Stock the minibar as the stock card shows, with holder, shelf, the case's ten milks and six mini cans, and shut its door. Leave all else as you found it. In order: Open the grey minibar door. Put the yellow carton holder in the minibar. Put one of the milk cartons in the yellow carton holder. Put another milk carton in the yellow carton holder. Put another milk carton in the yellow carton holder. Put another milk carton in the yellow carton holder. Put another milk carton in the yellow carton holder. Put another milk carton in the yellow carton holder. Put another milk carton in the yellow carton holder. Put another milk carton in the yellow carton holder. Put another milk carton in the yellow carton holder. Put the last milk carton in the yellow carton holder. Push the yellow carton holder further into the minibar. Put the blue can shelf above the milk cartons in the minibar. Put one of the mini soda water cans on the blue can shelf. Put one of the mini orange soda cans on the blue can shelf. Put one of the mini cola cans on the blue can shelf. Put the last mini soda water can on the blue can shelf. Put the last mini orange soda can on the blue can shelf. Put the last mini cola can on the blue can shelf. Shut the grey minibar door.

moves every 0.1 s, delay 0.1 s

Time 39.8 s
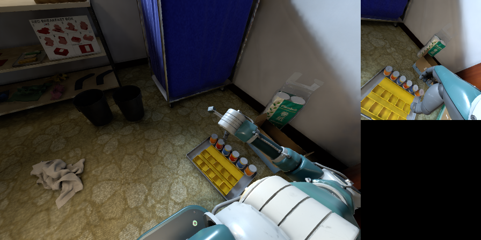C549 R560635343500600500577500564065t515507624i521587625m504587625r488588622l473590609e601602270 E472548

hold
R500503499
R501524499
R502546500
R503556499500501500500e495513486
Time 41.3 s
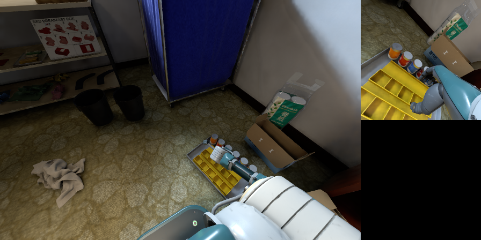C549 R564699342500600500578500563065t515507624i521587625m504587625r488588622l473590609e587620261 E472548

hold
E502500
E518497
E547492
E580486
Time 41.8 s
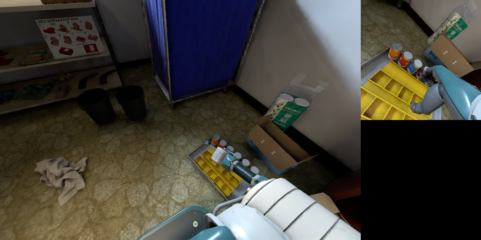C548 R568699339500600500580500560065t515507624i521587625m504587625r488588622l473590609e588620257 E474548

E608481
E623479
E622479
E603482
E570488
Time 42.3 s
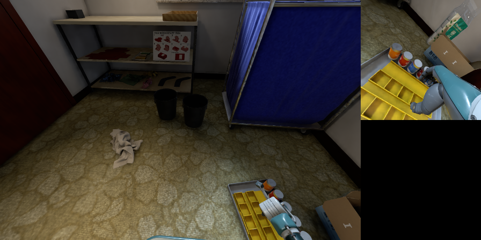C542 R617701281500600500600500506065t515507624i521587625m504587625r488588622l473590609e588622201 E507542

hold
hold
hold
hold
hold
hold
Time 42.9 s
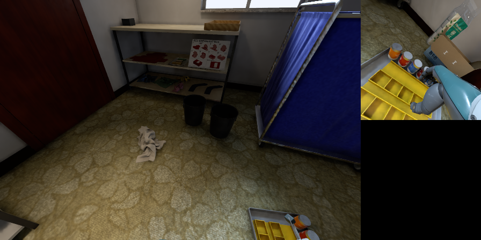C540 R625702258500600500599500488065t515507624i521587625m504587625r488588622l473590609e582623185 E518540

hold
E509499
E531498
E562496
E594494
E622493
E640492
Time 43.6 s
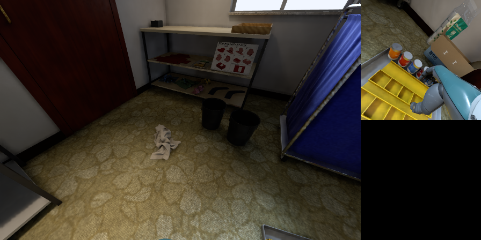C540 R628702230500600500594500467065t515507624i521587625m504587625r488588622l473590609e571624167 E530539

E647491
E642491
E625493
E598494
E563497
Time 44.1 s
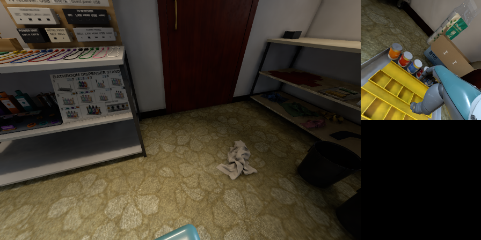C537 R594703139500600500546500411065t515507624i521587625m504587625r488588622l473590609e509625133 E573537

hold
hold
hold
hold
hold
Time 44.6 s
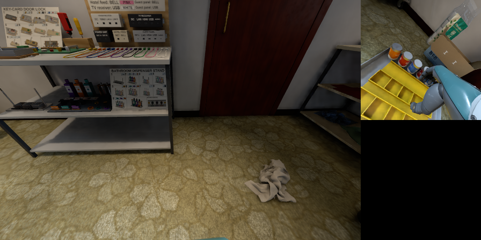C536 R572703120500600500526500403065t515507624i521587625m504587625r488588622l473590609e489625132 E586536

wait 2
E492501
E475503
E450506
E422510
E395514
E371518
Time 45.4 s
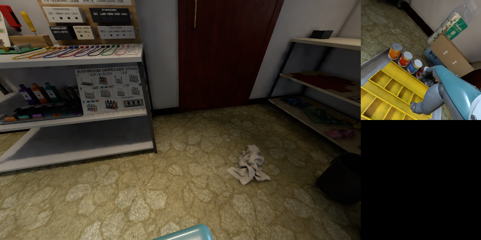C538 R595703140500600500547500412065t515507624i521587625m504587625r488588622l473590609e511624133 E573538

E352520
E338522
E330523
E328523
E332523
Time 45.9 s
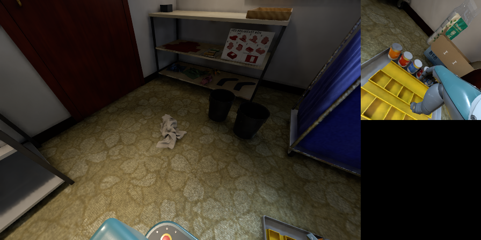C545 R627700242500600500597500476065t515507624i521587625m504587625r488588622l473590609e576622175 E525544

E341522
E357520
E377517
E402513
E430509
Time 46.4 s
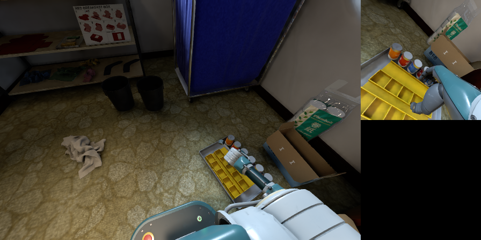C551 R577698333500600500585500553065t515507624i521587625m504587625r488588622l473590609e590619250 E479551

E459505
hold
hold
hold
hold
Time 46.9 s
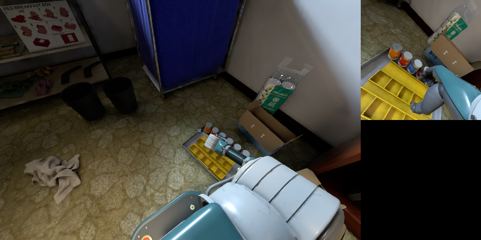C553 R556697347500600500573500568065t515507624i521587625m504587625r488588622l473590609e585619267 E468552

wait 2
R502515501
R504531501500501500500
R505537500
R505536501500501500500
R504534501501502500500e483510505
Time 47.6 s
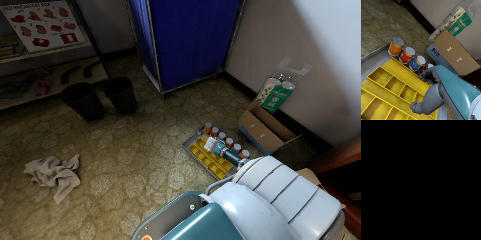C553 R557708348500600500574500568065t515507624i521587625m504587625r488588622l473590609e580622268 E468552

R503532500
R503527500
R501523500500500500500
R500519500
R500516500t500504500i500497500m500497500r500497500l500498500
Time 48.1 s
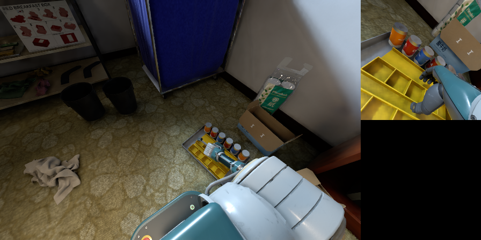C553 R559725348500600500575500566065t515507624i521587625m504587625r488588622l473590609e571628270 E468552

R500509500t500509500i500491500m500492500r500492500l500493500
Rt500513500i500488500m500488500r500488500l500489500
R500500500t500512500i500488500m500488500r500488500l500489500
Rt500503500i500501500m500501500r500496500l500497500
Rt501519497i500495499m500500499r500498500
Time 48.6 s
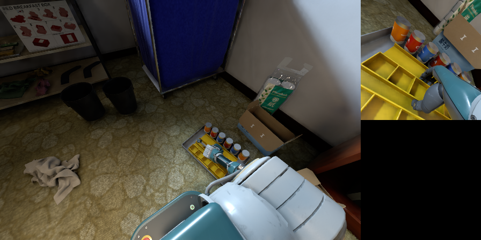C553 R559729348500600500575500566050t515513624i521578626m504578626r488578622l473579609e567629272 E468552

Rt503534492i500487498m500496498
Rt503539489i500482497m500492498r500495499
Rm500491498
Rt503539488i499476495m500486497l500495500
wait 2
Rt503540487l500499500
hold
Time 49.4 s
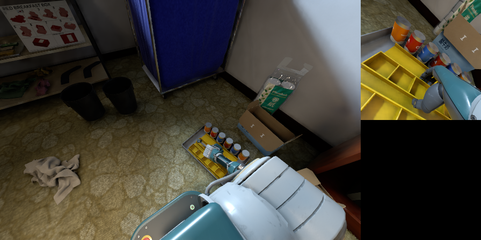C553 R559729348500600500575500567048t515516624i521578625m504579625r487579622l473575609e567629272 E468552

R500497499
R500486499
R500473500
R497464498
R494458495e524487493
R488452490e524486492
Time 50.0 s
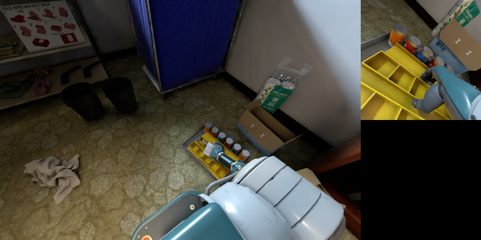C553 R559720347500600500575500566048t516516624i520578625m504579625r487579622l473575609e573627268 E468552

R485450487e521487491
R489467490e512492494
R496487496e504497499
hold
hold
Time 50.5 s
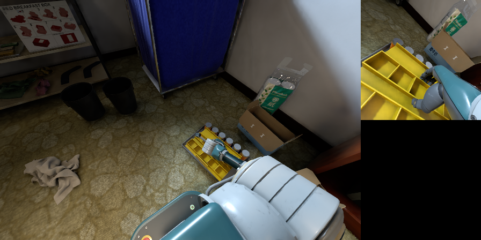C553 R554702343500600500575499566048t516516624i520579625m504579625r487579622l473575609e582621265 E468552

hold
Rt501540487m501488497r501494499l500499500
R499499501
hold
R500499501
hold
R500498500
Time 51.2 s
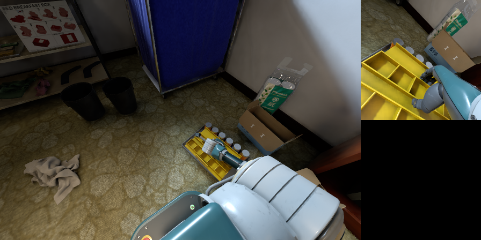C553 R553702343500600500575500566048t516516624i520578625m504579625r488579622l473575609e582622265 E468552

hold
R497487493
R493469481
R489456473
R488453470e518486487
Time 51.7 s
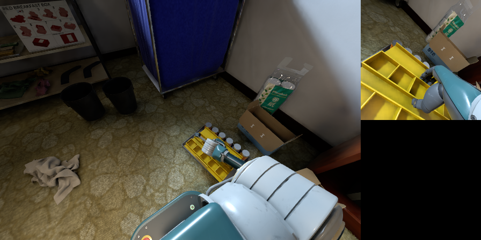C553 R551693338500600500575499566048t516516624i521578625m504579625r488579622l473575609e584620262 E468552

R488453470e516486489
R488453470e513488489
R488453470e510490490
R488453470t500540487e508492492
R488453470e506494494
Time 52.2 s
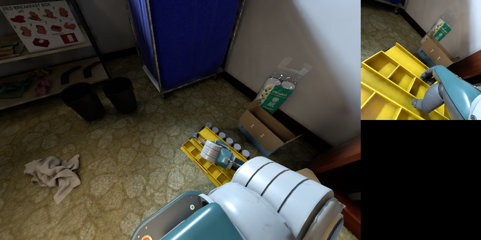C552 R545668322500600501575499566048t516516624i521578625m504579625r488579622l473575609e592613255 E468552

R488453470e503497496
R491464477e501499499
R495483488
hold
hold
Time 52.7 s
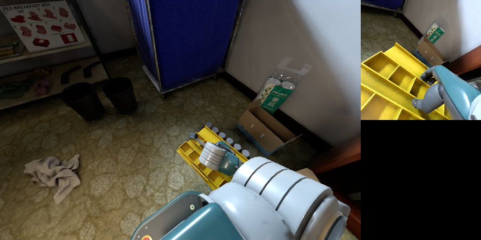C552 R540651311500600501575499566048t515516624i521578625m504579625r488579622l473575609e594612254 E468552

hold
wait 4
B499498498
B494493489
B487486475
B480479462
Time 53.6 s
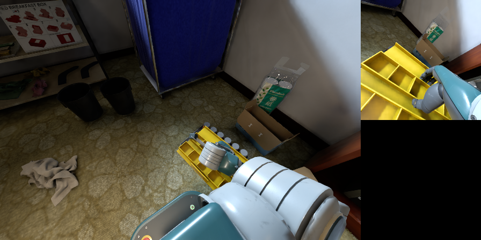C553 R541651311500600500575499566048t515516624i521578625m504579625r488579622l473575609e593612255 E468552

R500499499 B474472451
B469467441
B465463433
B462460428
B460459426
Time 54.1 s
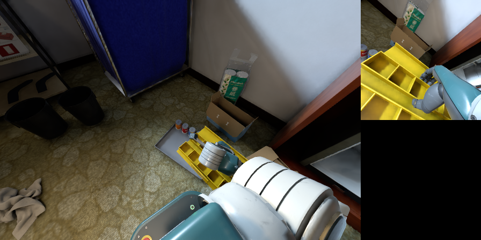C553 R540652311500600500575500566048t515516624i521578625m504579625r488579622l473575609e589612256 E468552

B460459425
B461460426
B463462429
B466465436
B470469444
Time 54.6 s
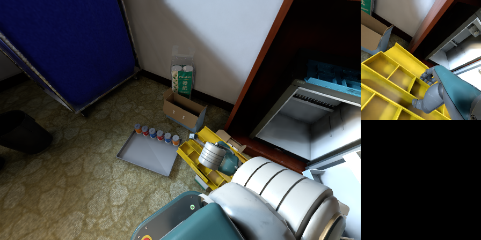C552 R540652311500600500575500566048t515516624i521578625m504579625r488579622l473575609e589612256 E468552

B476474454
B483480465
B489488478
R499499500499500500500 B495494490
B499493489
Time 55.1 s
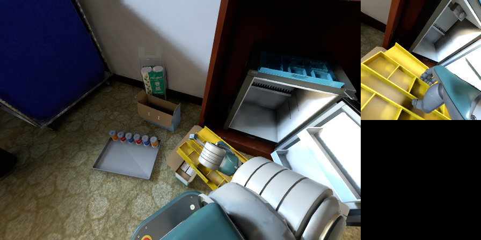C552 R540652311500600500575500566048t515516624i521578625m504579625r488579622l473575609e592612254 E468552

B500483475
B499469457
B497459445
B496457441
B497461446
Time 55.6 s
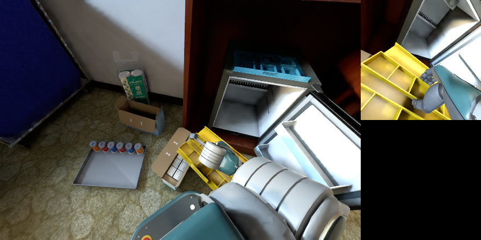C553 R540652311500600500575500566048t515516624i521578625m504579625r488579622l473575609e590612254 E468552

B498470458
B499482476
hold
hold
hold
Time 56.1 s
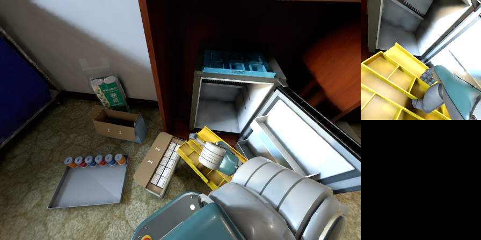C553 R540652311500600500575500566048t515516624i521578625m504579625r488579622l473575609e593612254 E468552

hold
hold
hold
R494496519500484500500
R488494539500469500500
R483492548500463500500e519468540
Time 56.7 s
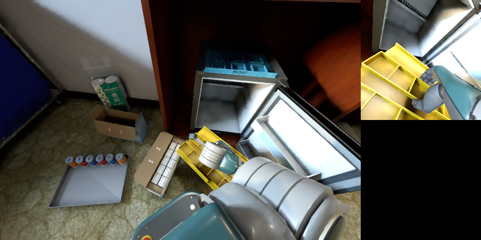C552 R539651314500600500569500573048t515516624i520578625m504579625r488579622l473575609e595610256 E468552

R481492546500464500500e516467540
R484492536501472501500e511473529
R490494523501482501500e507481517
R495496511501491501500
hold
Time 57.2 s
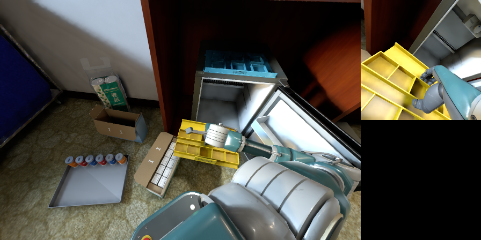C553 R532649334500600499521501598048t515516624i521578625m504579625r488579622l473575609e602596273 E468552

R499498500500499500500
hold
Rt502540487i500477495m500489498
hold
Re495515488
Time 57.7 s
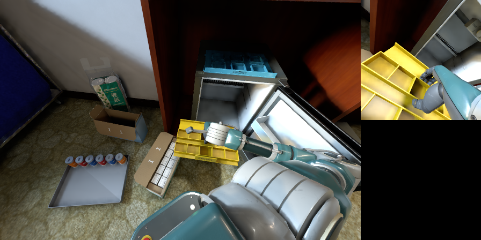C553 R531648336500600500518500598048t515516624i521578625m504579625r488579622l473575609e602595274 E468552

Re488530476
R500499500e483534472
R499498501e480532474
Re477532475
Re475531475
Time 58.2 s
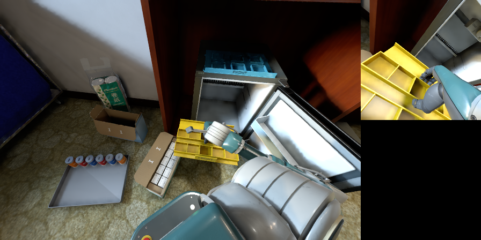C553 R531649336500600500518501598048t515516624i521578625m504579626r488579622l473575609e595609263 E468552

R500498500501500500500e473529476
Re470527478
Re467525480
Re465523481
R499498500e463522483
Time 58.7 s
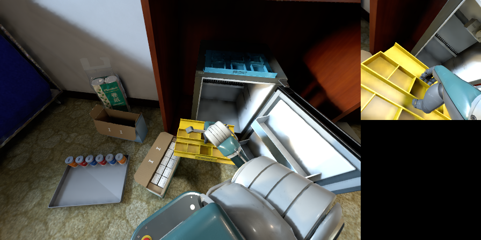C552 R532648336500600500518500598048t515516624i521578625m504579626r488579622l473575609e579625251 E468552

Rt503540487l499500500e471516488
hold
R500499500
hold
hold
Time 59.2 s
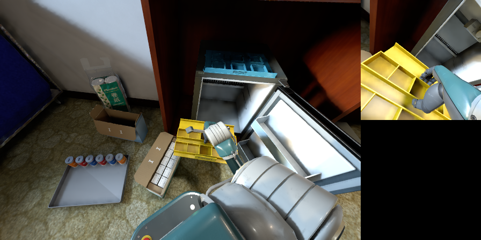C552 R531649336500600500518500598048t515516624i521578625m504579626r488579622l472575609e568631246 E468552

R502499501
R517506508
R532514516499500500500
R539518519
R540518519499501499500
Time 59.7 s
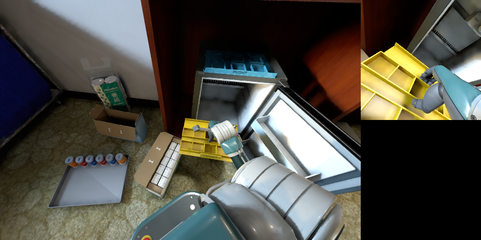C552 R541653340500600499518501598048t515516624i521578625m504579626r488579622l472575609e571629245 E468552

R540518519
R537516518
R524509511500500500500
hold
R500498500
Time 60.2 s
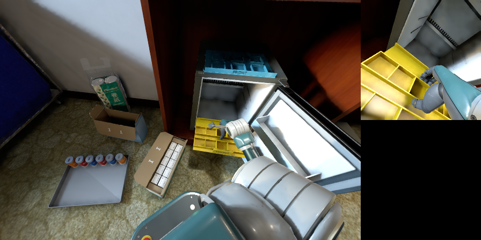C553 R558661348500600498518502598048t515516624i521578625m504579626r488579622l472575609e577626246 E468552

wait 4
R499498499
hold
hold
hold
R504501507
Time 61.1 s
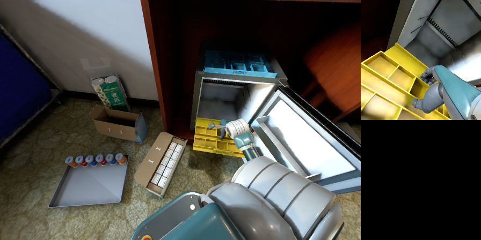C553 R558661348500600498518502598048t515516624i521578625m504579626r488579622l472575609e577626246 E468552

R508504515499499500500
R508503519
R505500521
R504499525
R505499529
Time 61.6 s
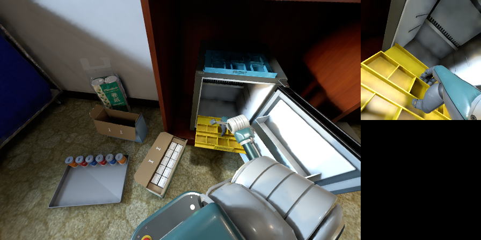C553 R561663356500600497517503598048t515516624i521578625m504579626r488579622l472575609e578625253 E468552

R507499535
R507500541
R507499543
R508499543501500499500
R508503540
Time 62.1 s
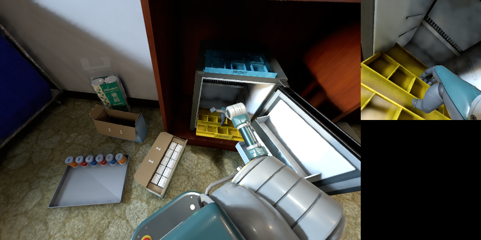C553 R564664375500600497517503598048t515516624i521578625m504579626r488579622l472575609e577624272 E468552

R507509537
R505520531
R504530525
R503536521l501500500
R503535520
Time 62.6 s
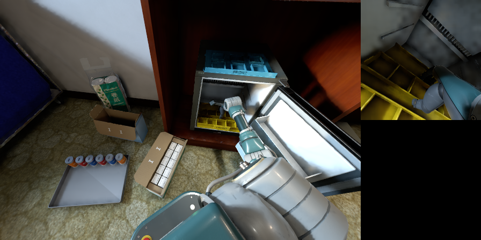C553 R568673394501600497517503598048t515516624i521578625m504579626r488579622l472575609e570621289 E468552

R502529514
R501523508
R501518503
R500514501
R500506499
